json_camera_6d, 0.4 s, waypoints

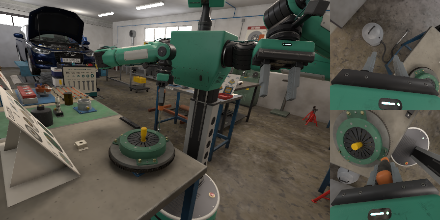R -16 -51 759, -10 94 33, 11 -32 94, 29. L 255 -39 370, -20 97 -16, -96 -16 22, 45. Base. Camera 445, 9 -94 -33
{"right": {"position": [-0.016, -0.051, 0.759], "rotation": [-0.988, -0.134, 0.073, 0.112, -0.317, 0.942], "gripper": 0.029}, "left": {"position": [0.255, -0.039, 0.370], "rotation": [-0.185, -0.194, -0.963, -0.962, -0.164, 0.218], "gripper": 0.045}, "base": [0.000, 0.000, 0.000]}

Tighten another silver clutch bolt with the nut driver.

{"right": {"position": [-0.015, -0.053, 0.757], "rotation": [-0.891, 0.058, -0.450, -0.443, -0.333, 0.833], "gripper": 0.000}, "left": {"position": [0.255, -0.039, 0.370], "rotation": [-0.185, -0.194, -0.963, -0.962, -0.164, 0.218], "gripper": 0.045}, "base": [0.000, 0.000, 0.000]}
